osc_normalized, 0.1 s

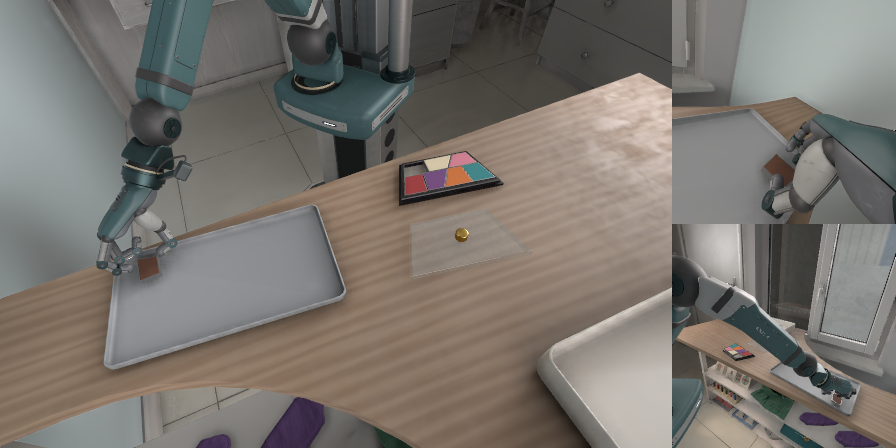R 678 109 27, 21 31 -93, 96 -25 14, 25, tips 17 19 106, 16 74 107, 6 43 74. Base. Camera 735 601 530, -46 -42 -78, -58 81 -9

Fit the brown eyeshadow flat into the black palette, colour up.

[0.002, -0.004, 0.002, 0.082, 0.025, -0.071, 0.49, 0.000, 0.000, 0.000, 0.000, 0.000, 0.000, 0.000, 0.000, 0.000, 0.000, 0.000, 0.000]
